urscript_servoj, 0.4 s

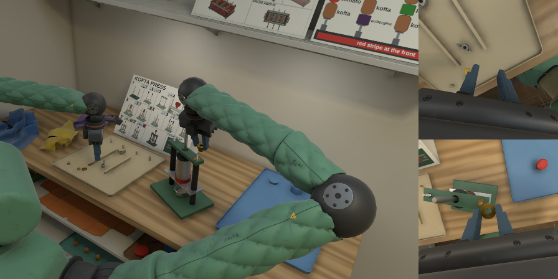R joints -7 124 38 124 114 -86 -108, 565 -356 288, 31 -14 -94, -39 -92 1, 27. L joints 124 33 -110 111 -64 79 2, 675 48 106, 0 -2 -100, -93 -36 0, 35. Torso joints 384. Base. Camera -399 -463 843, 87 7 -48, 14 -98 11
servoj([-0.1252, 2.1630, 0.6593, 2.1595, 1.9936, -1.4932, -1.8924]) # right
rq_move(193) # right
servoj([2.1574, 0.5811, -1.9167, 1.9364, -1.1214, 1.3852, 0.0317]) # left
rq_move(174) # left
set_torso([0.384])
set_base([0.000, 0.000, 0.0000])

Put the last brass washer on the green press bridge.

servoj([-0.1945, 2.2427, 0.7789, 2.0823, 2.0909, -1.4361, -2.1199]) # right
rq_move(211) # right
servoj([2.1288, 0.6682, -1.9880, 1.9476, -1.1927, 1.3696, 0.1202]) # left
set_base([0.000, 0.000, -0.0002])
